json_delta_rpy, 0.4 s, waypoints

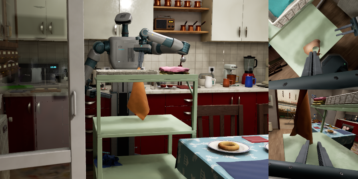R 515 -199 974, 49 85 -17, 87 -50 0, 28. L 536 31 1206, 21 -18 -96, -60 -80 2, 2. Base. Camera 2793 -467 1301, -97 20 -12, 20 98 1

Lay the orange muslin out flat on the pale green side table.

{"right": {"position": {"x": -5.6, "y": 5.4, "z": -5.0}, "rotation": {"roll": 0.0, "pitch": 0.1, "yaw": -0.9}}, "left": {"position": {"x": 8.7, "y": -0.3, "z": 6.4}, "rotation": {"roll": -2.7, "pitch": 2.8, "yaw": 15.6}, "grip": 0.00}, "base": {"forward": 0.0, "left": 0.1, "turn_left": 0.0}}
